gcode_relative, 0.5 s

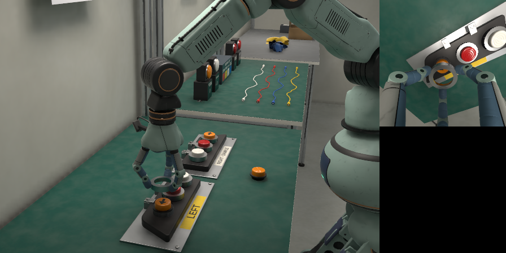R 452 389 908, 0 0 -100, -86 -51 0, 51, tips 0 -34 146, 31 17 147, -28 16 146. Base. Camera 160 1222 1368, 25 -91 -34, -96 -27 1

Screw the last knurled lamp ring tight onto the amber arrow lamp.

G91 G1 X-1.4 Y1.9 Z-24.6 A-0.4 B0.2 C0.0 S36.6
M100 (index) -0.6 -0.6 -1.0
M100 (middle) -1.0 -0.3 1.3
